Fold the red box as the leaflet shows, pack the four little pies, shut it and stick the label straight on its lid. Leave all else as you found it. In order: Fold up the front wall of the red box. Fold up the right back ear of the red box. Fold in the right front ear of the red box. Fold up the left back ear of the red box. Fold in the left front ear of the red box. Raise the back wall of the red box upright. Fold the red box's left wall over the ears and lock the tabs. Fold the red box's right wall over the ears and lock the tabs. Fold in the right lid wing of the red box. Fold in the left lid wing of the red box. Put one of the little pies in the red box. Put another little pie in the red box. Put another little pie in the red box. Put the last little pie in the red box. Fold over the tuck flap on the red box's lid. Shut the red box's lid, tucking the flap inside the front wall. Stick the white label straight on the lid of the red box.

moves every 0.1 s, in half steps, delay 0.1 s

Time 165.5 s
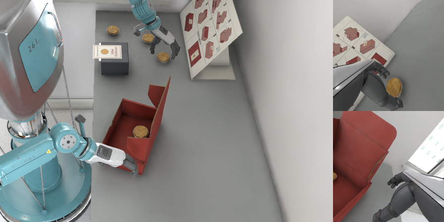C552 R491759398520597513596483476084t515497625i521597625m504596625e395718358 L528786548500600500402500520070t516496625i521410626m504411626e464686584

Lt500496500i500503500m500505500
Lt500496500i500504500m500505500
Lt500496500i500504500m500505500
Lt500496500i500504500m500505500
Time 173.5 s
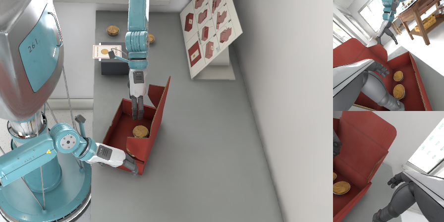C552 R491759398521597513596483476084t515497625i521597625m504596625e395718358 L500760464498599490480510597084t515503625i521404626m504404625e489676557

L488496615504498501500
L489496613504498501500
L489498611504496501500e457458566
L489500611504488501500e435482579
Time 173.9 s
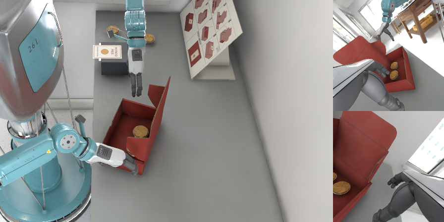C552 R491759398521597513596483476084t515497625i521597625m504596625e395718358 L497758488498600491479508597084t515503625i521404626m504404625e481667573

L487502612504478501500e408510591
L484502614504470501500e389518590
L486502614504468499500e384512578
L486504614504468499500e390500561
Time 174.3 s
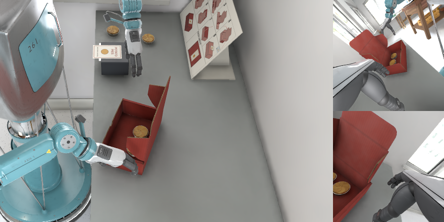C552 R491759398521597513596483476084t515497625i521597625m504596625e395718358 L495759511499600493463506593084t515503625i521404626m504404625e460669591

L484506614504466501500
L480506613504466501500
L479506610502466500500
L477510610502468500500
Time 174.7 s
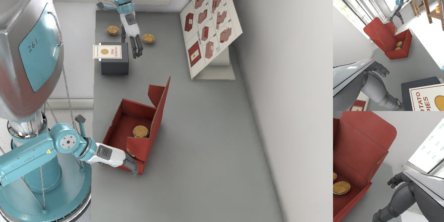C552 R491759398521597513596483476084t515497625i521597625m504596625e395718358 L491760535501600495442504581084t515503625i521404626m504404625e440665599

L473514609504468501500e426478515
Re503496495 L469518608504466501500e432482510
L462520606504466501500e435486507
Re502496499 L458524605504466501500e421506501
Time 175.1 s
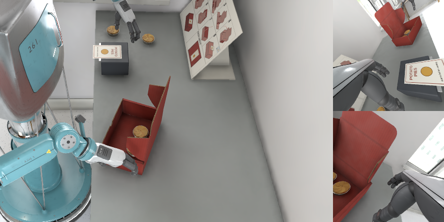C552 R491759398521597513596483476084t515497625i521597625m504596625e396717357 L485763557501600497424503565084t515503625i521404626m504404625e426662601

L450530601503468503500e404530497
Re500500500 L448534594500468502500e398542487
L444536593502468500500e406544479
L456530571502474500500
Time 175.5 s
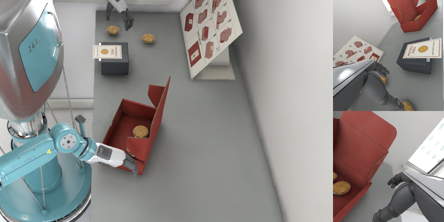C552 R491759398521597513596483476084t515497625i521597625m504596625e396717357 L475769578500600499410501545084t515503625i521404626m504404625e405669599

L477516535
hold
hold
hold
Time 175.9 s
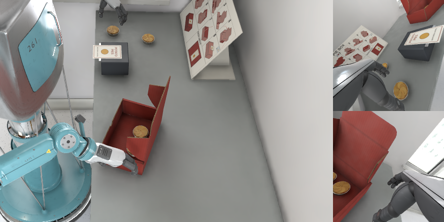C552 R491759398521597513596483476084t515497625i521597625m504596625e396717357 L471772585500600499407500537084t515503625i521404626m504404625e400672597

hold
hold
L543498494501504513500
L584498486502510523500
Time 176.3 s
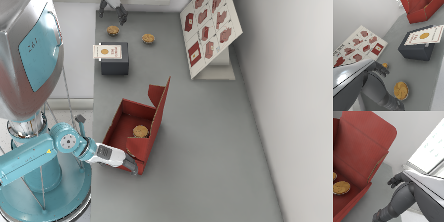C552 R491759398521597513596483476084t515497625i521597625m504596625e396717358 L471772585499600500407499537084t515503625i521404626m504404625e406669599

Re500502500 L607502475503514530500e688458515
L606504473503514530500e656488495
L600504471502512527500
L598500477501510523500
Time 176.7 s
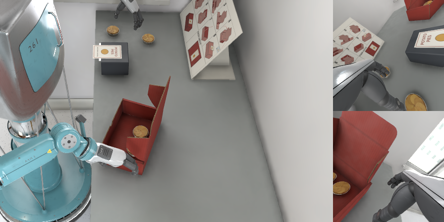C552 R491759398520597513596483476084t515497625i521597625m504596625e396717358 L489772581481598502412482544084t515503625i521404626m504404625e434665601

L600500479501506515500
L594500480
L557500487
L522498495
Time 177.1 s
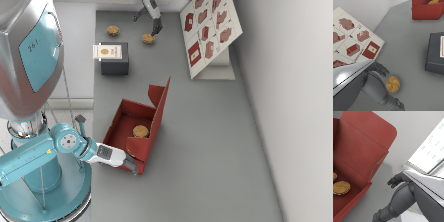C552 R491759398520597513596483476084t515497625i521597625m504596625e396717358 L511772576470595504417472548084t515503625i521404626m504404625e456670593

hold
hold
hold
hold
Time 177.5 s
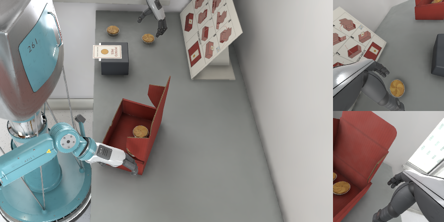C552 R491759398521597513596483476084t515497625i521597625m504596625e396717358 L512772576471595504417472548084t515503625i521404626m504404625e456670593

L498500501
hold
L500500502
L500500502
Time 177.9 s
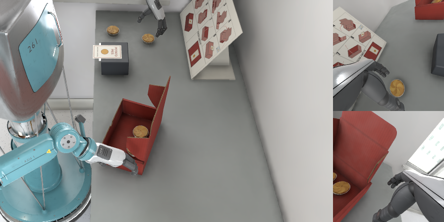C552 R491759398521597513596483476084t515497625i521597625m504596625e396717357 L512772576471596504417472548084t515503625i521404626m504404625e455670593

hold
hold
hold
hold
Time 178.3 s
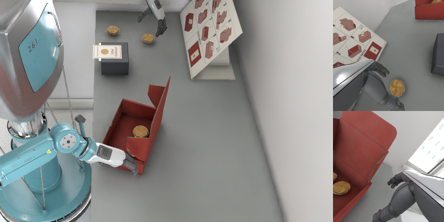C552 R491759398521597513596483476084t515497625i521597625m504596625e396717357 L511772576471596504417472548084t515503625i521404626m504404625e455670593

Le493510502
hold
Le489514503
Le489514503
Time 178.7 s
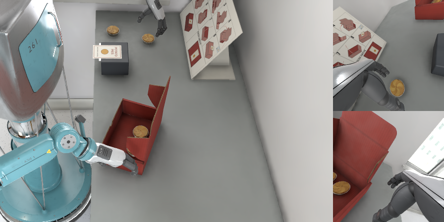C552 R491759398520597513596483476084t515497625i521597625m504596625e396717357 L512772576471596504417472548084t515503625i521404626m504404625e454672594

L500500502e487514503
Le487514503
hold
Le489512501
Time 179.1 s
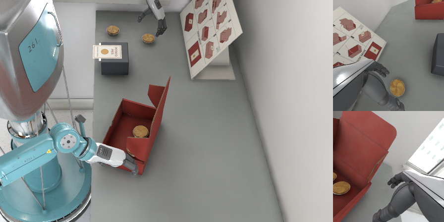C552 R491759398521597513596483476084t515497625i521597625m504596625e396717358 L511772576471595504417472548084t515503625i521404626m504404625e452674594

Le489514501
Le489516501
Le487516501
Le487518501
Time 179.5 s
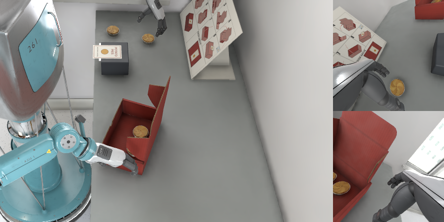C552 R491759398520597513596483476084t515497625i521597625m504596625e396717358 L511772576471595504417472548084t515503625i521404626m504404625e449677594

Le485516501
L502498499500502498500e490520500
Le486522499
Le484526498
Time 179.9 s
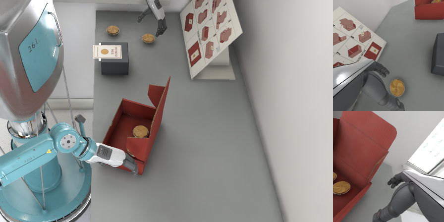C552 R491759398521597513596483476084t515497625i521597625m504596625e396717357 L512772576471596504417473549084t515503625i521404626m504404625e446682594

Le483530496
Le483536494
Le482540491
Le481546487
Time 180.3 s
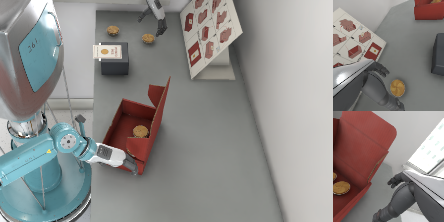C552 R491759398521597513596483476084t515497625i521597625m504596625e396717358 L512772576471596504417473549084t515503625i521404626m504404625e442689593

Le480550483
Le481554479
Le484556473
Le487554470
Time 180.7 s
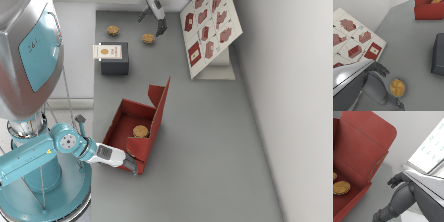C552 R491759398520597513596483476084t515497625i521597625m504596625e396717358 L512772576471596504417473548084t515503625i521404626m504404625e438700589

hold
hold
hold
hold
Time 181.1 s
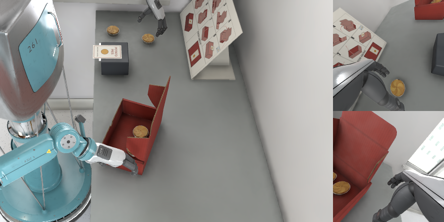C552 R491759398521597513596483476084t515497625i521597625m504596625e396717358 L512772576471596504417473548084t515503625i521404626m504404625e437703587

L498518500499500487500t500498500i500503500m500504500
L494534499496498474500t500497500i500504500m500505500
L490542500496498468500m500505500
L494540501496498466500t500497500i501503500m500505500
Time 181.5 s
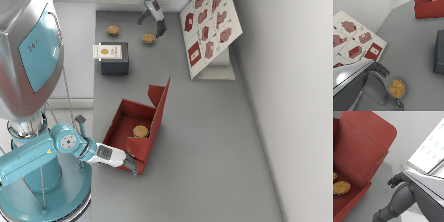C552 R491759398520597513596483476084t515497625i521597625m504596625e396717358 L511775576479598503415481548079t515501625i521407626m504407625e433705586

L496552501498498473500i501503500m500505500
L496560501498498483500t500498500i500504500m500505500
L498544500498500491500t500498500i500504500m500505500
Li500504500m500505500
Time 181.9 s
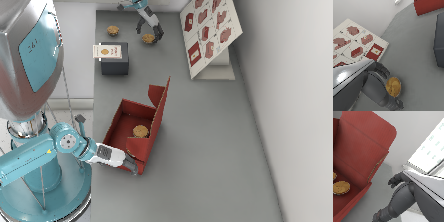C552 R491759398521597513596483476084t515497625i521597625m504596625e396717358 L511786576498600500412498547071t515498625i521410626m504413625e426712581

Lt500498500i500504500m500505500
Li500504500m500505500
Lt500498500i500504500m500505500
Li500504500m500505500
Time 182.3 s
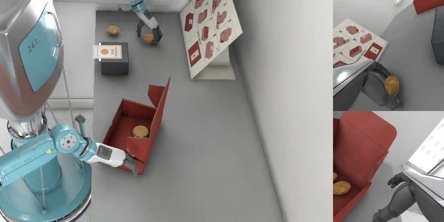C552 R491759398521597513596483476084t515497625i521597625m504596625e396717358 L511788576500600500412500548063t515496625i521416626m504420625e426714580

Lt500498500i500505500m500505500
Li500505500m500505500
Lt500498500i500505500m500505500
Li500506500m500505500
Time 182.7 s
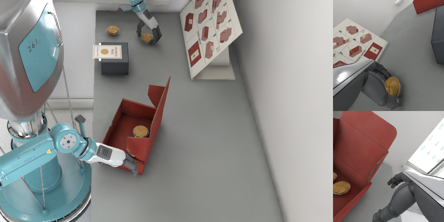C552 R491759398521597513596483476084t515497625i521597625m504596625e396717358 L511788576500600500412500548056t515494625i521421626m504425625e426714580

Lt500501500i500506500m500501500
Lt499502500i500506500
Li500506500
Lt500502500i500506500
